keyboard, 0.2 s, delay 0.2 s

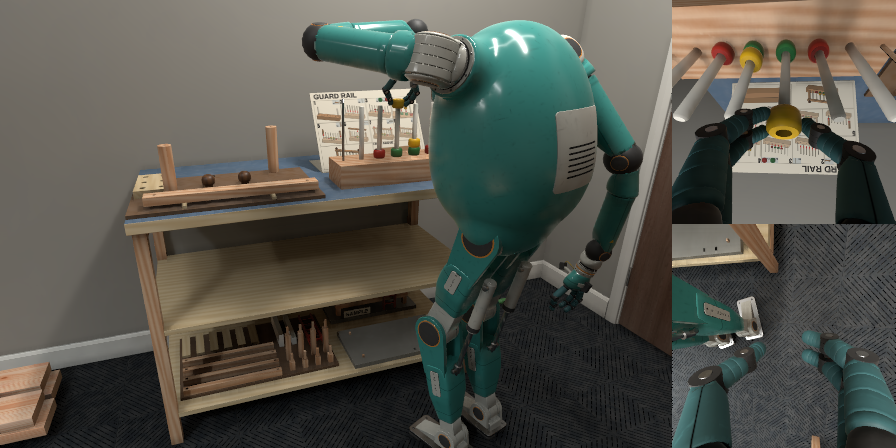R 729 824 1314, -29 94 16, 90 21 38, 39, tips 0 -29 145, 12 28 147, -12 28 147. L 200 178 1527, -10 86 50, -98 0 -20, 32, tips 0 26 146, 12 -22 147, -12 -24 146. Base. Camera 1237, 0 37 93, 100 1 0

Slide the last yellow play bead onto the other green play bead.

L> f28 x15
